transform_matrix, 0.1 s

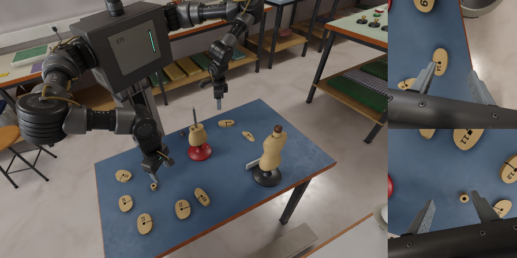R 479 -238 123, 0 0 -100, 34 -94 0, 67. L 378 236 123, 0 0 -100, -65 76 0, 59. Base. Camera 947 -413 809, -55 44 -71, 70 70 -11
right matrix: 0.941 0.338 0.001 0.479 0.338 -0.941 0.004 -0.238 0.002 -0.004 -1.000 0.123; gripper: 0.067
left matrix: -0.756 -0.655 0.002 0.378 -0.655 0.756 -0.002 0.236 0.000 -0.003 -1.000 0.123; gripper: 0.059
base: 0.000 0.000 0.000

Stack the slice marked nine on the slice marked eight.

right matrix: 0.941 0.338 -0.001 0.480 0.338 -0.941 0.004 -0.239 0.001 -0.004 -1.000 0.122
left matrix: -0.756 -0.654 0.000 0.374 -0.654 0.756 -0.001 0.206 0.001 -0.001 -1.000 0.118
